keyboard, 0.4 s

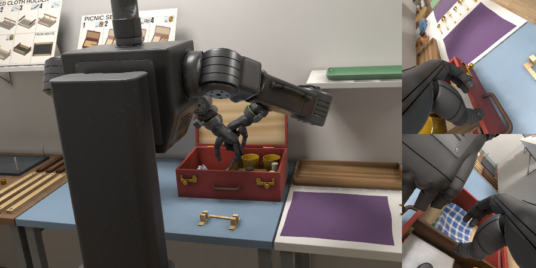R 76 500 1460, -10 99 4, -93 -11 34, 35, tips 13 16 104, 20 63 105, 5 64 105, -9 34 55, -18 33 50. L 41 512 1366, -13 99 4, -97 -13 22, 35, tips 13 -16 105, 20 -63 105, 5 -63 105, -8 -34 55, -18 -33 50. Base. Camera 1468, -2 29 96, 100 8 0

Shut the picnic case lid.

R> d11 r40 w20 e14 j1 z2 L> a46 f2 s12 q10 l9 z2
